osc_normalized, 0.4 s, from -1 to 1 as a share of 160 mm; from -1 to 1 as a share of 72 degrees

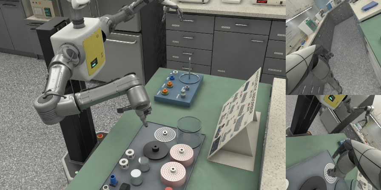R 532 -364 134, 14 8 -99, -35 94 3, 26, tips 14 22 134, 17 80 135, 7 47 80, -11 43 71. L 443 539 275, 0 -1 -100, -93 -36 1, 104, tips 9 10 133, 25 -112 135, 7 -113 135, -11 -113 131. Base. Camera 888 -1304 954, -29 77 -56, 95 31 -7

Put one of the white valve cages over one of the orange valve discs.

[-0.160, -0.523, -0.025, 0.001, -0.001, 0.201, 0.51, 0.000, 0.000, 0.000, 0.000, 0.000, 0.000, 0.000, 0.000, 0.000, 0.000, 0.000, 0.000, 0.000, -0.002, 0.001, 0.000, 0.000, 0.000, -1.00, 0.000, 0.000, 0.000, 0.000, 0.000, 0.000, 0.000, 0.000, 0.000, 0.000, 0.000, 0.000, 0.000, 0.000, 0.000]
